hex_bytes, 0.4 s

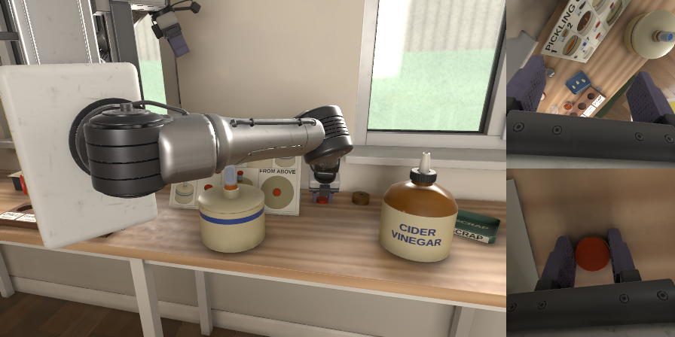R 226 445 982, 6 88 46, 99 0 -13, 39. L -219 -38 1010, 36 93 10, 26 0 -96, 94. Base. Camera 466, -1 33 95, 100 3 0

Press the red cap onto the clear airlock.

8147FE7B5800800800A7580080080080080080000A800800800
